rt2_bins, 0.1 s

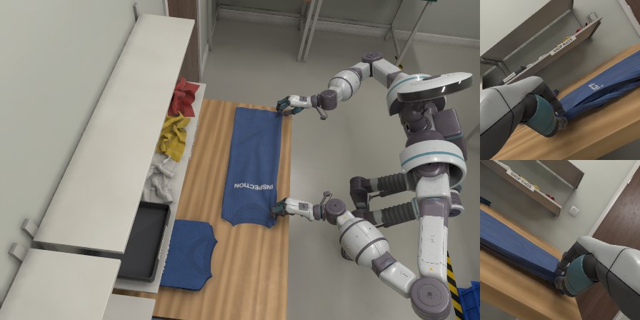R 663 -261 818, 58 2 -81, 81 3 58, 0, tips 21 51 151, 31 69 154, 6 67 153. L 645 332 816, 58 1 -82, -82 -3 -58, 1, tips 26 -49 152, 29 -71 155, 6 -68 154. Base. Camera 799 1074 2194, 2 -59 -81, -99 -13 7

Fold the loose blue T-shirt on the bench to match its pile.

0 127 128 129 128 128 128 255 127 121 130 128 133 129 128 131 129 127 127 129 127 130 128 253 127 135 130 128 123 130 128 125 130 128 128 128
